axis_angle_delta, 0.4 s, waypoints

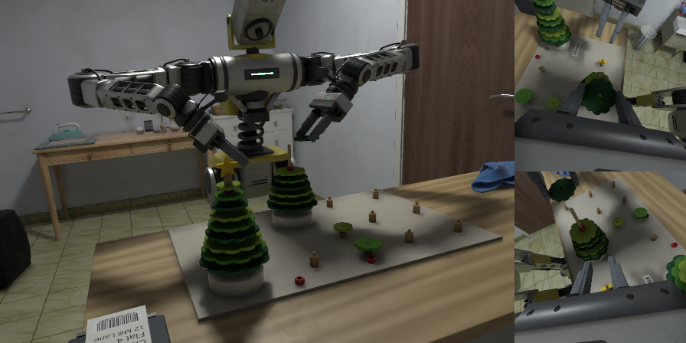R 404 -187 196, 18 69 -70, 97 -25 0, 29. L 400 -7 234, -1 -71 -71, -100 2 0, 54. Base. Camera 1219 -460 377, -91 34 -24, 37 93 -6

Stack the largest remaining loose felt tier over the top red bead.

right position: 0.0 0.0 0.0
left position: -0.1 -4.8 -0.3; gripper: 5.3
